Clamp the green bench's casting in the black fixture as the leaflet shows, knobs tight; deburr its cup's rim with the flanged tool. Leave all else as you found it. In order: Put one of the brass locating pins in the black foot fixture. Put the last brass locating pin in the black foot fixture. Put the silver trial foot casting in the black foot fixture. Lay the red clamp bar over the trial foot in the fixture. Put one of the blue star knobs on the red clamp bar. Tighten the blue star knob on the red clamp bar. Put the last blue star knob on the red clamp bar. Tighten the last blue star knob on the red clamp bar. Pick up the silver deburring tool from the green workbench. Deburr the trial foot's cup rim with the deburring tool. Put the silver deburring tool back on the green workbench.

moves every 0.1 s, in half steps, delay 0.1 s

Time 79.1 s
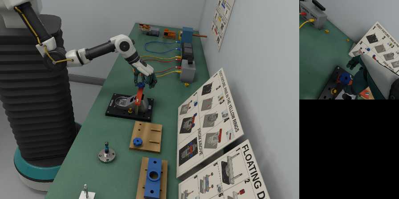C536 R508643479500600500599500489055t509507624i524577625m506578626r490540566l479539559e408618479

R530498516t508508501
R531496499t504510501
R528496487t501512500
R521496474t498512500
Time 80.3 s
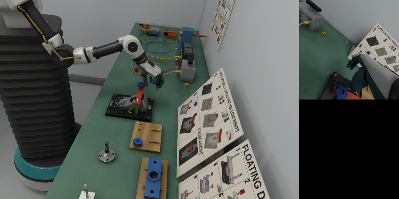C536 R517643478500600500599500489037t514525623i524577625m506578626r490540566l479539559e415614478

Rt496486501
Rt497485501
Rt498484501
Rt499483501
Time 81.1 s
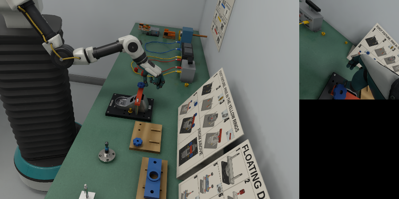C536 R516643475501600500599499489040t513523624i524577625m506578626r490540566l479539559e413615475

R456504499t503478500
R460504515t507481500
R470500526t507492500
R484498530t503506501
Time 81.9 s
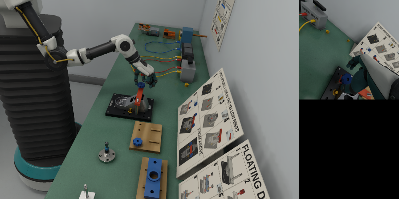C536 R509644481499600500599501489055t514508625i524577625m506578626r490540566l479539559e409618480

R531494504t501512500
R535496492t499514499
R526496477t497515499
R518496466t494513498
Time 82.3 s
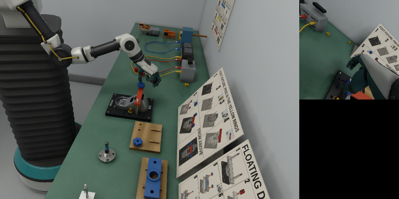C536 R515644482500600501599500489045t522517624i524577625m506578626r490540566l479539559e414615481

R503496461t491508499
R488496464t490501499
R472498474t493496500
R467498487t496493501
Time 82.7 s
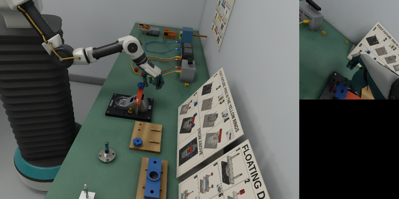C536 R515644475500600500599500489035t512527622i524577625m506578626r490540566l479539559e413615475

R464498501t499491502
R465500513t502488502
R471500524t505487502
R480500533t508488501
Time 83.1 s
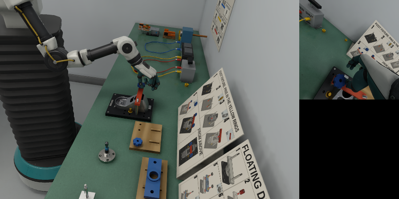C536 R510644475500600500599500489041t507522623i524577625m506578626r490540566l479539559e408617474

R495498535t509492501
R507496536t510496501
R521496530t509502501
R530496521t506505500
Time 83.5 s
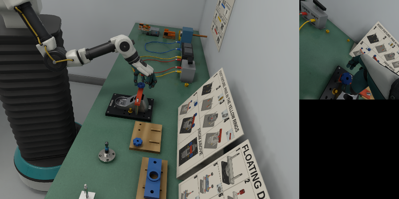C536 R509644481500600500599500489055t517508625i524577625m506578626r490540566l479539559e409618480

R531498504t503507500
R530496492t500508500
R523496480t497508500
R516494470t494509500
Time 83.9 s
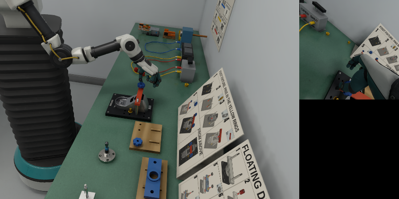C536 R515644482499600501599501489051t523511625i524577625m506578626r490540566l479539559e414615481

R502496463
R488500464t490502500
R473500472t488497500
R463502480t488492500
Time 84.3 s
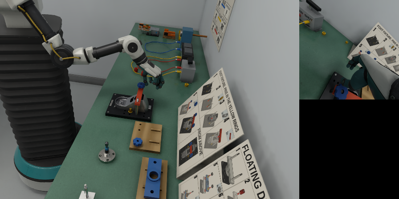C536 R516644475500600500599500488035t518528623i524577625m506578626r490540566l479539559e413615476

R458502496t491488500
R459502512t496485501
R461498528t500487501
R459500536t504486501
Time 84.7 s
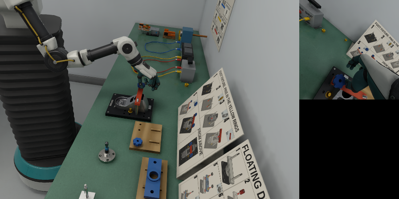C536 R510644474500600500599500489041t506521623i524577625m506578626r490540566l479539559e407617474

R477498544t508492501
R503498550t506500501
R529498542t504504501
R546498528500498500500t502506500
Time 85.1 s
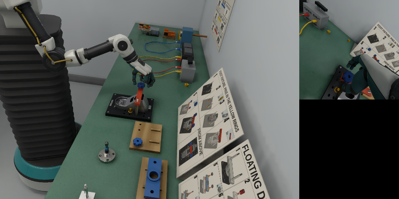C536 R507644483500600500599500489051t514511624i524577625m506578626r490540566l479539559e407618482

R551498513500472500500
R549496503500438500500
R535494487500414500500
R517494477501406498500
